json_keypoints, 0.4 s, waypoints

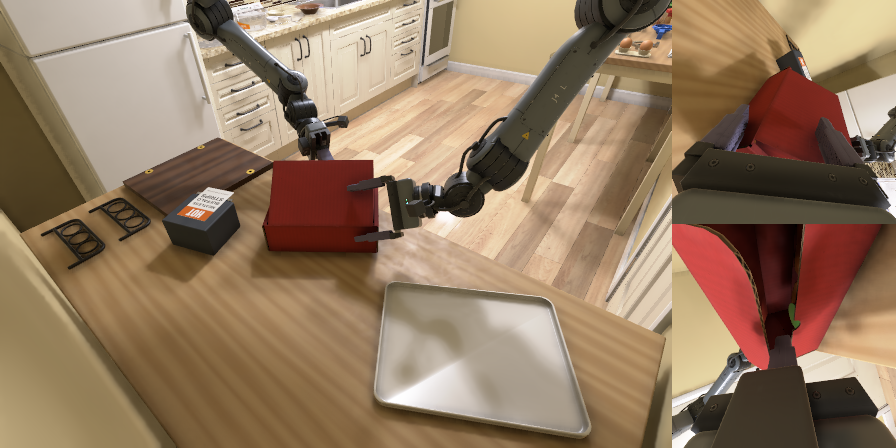R 128 31 958, 64 68 -35, -24 -25 -94, 0. L 254 146 956, 21 -93 -30, -57 -37 73, 94. Base. Camera 809 366 1430, -69 -34 -64, -40 92 -6
{"right": {"points": [50.4, -51.2, 999.5, 129.9, 33.3, 967.1, 125.1, 28.2, 948.4]}, "left": {"points": [229.5, 257.2, 992.3, 221.8, 124.7, 997.7, 287.2, 166.5, 914.2]}, "base": [0.0, 0.0, 0.000]}

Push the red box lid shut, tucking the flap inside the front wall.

{"right": {"points": [33.6, -64.6, 1013.6, 113.0, 19.8, 980.8, 108.2, 14.7, 962.0]}, "left": {"points": [229.6, 257.3, 992.2, 221.8, 124.8, 997.7, 287.3, 166.5, 914.2]}, "base": [0.2, 0.0, 0.000]}
